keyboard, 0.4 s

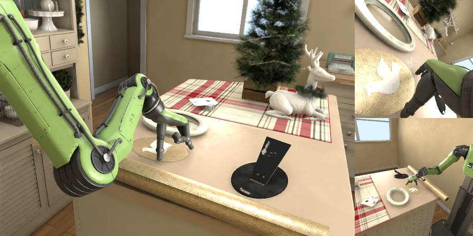R 19 423 763, 21 94 -26, 79 -1 61, 71, tips 15 -12 123, 15 104 124, 6 44 74, -10 40 66. Camera 443, 2 39 92, 100 -5 0

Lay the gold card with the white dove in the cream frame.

> a3 f11 w1 i1 e1 j1
